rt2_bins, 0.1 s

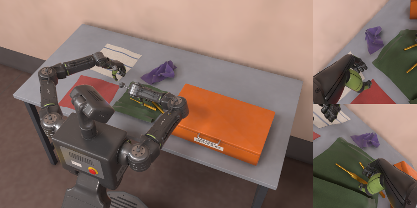R 545 9 40, 0 0 -100, 99 -10 0, 28, tips 15 25 124, 21 68 125, 4 68 125, -12 69 122, -28 71 109. L 629 215 88, -1 -5 -100, -95 30 0, 36, tips 14 -21 124, 21 -72 126, 4 -73 125, -12 -74 121, -27 -75 110. Base. Camera -691 -660 1562, 61 29 -74, 41 -91 -2

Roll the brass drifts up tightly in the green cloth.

0 128 128 127 128 128 128 181 128 128 128 128 128 128 128 128 128 128 128 128 128 128 128 131 128 129 128 128 128 157 128 128 128 128 128 128 128 128 128 128 128 128 128 128 128 128 128 128
